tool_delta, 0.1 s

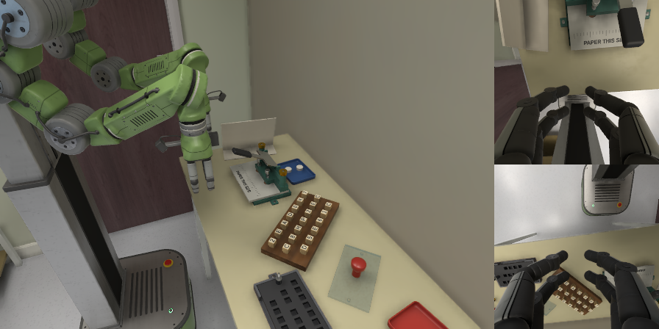R -135 489 641, 0 100 1, -24 -1 97, 24, tips 18 -20 147, 18 20 147, -18 20 147, -18 -20 147. L -173 522 957, 0 100 1, 24 1 -97, 23, tips 18 20 146, 18 -19 147, -18 -19 147, -18 19 147. Base. Camera 1514, -2 57 82, 100 4 0

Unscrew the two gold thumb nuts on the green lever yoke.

R500510497501500500500t500500500i500501500m500501500r500499500 L500490501499500500501t500500500i500499500m500499500r500501500 B500502501
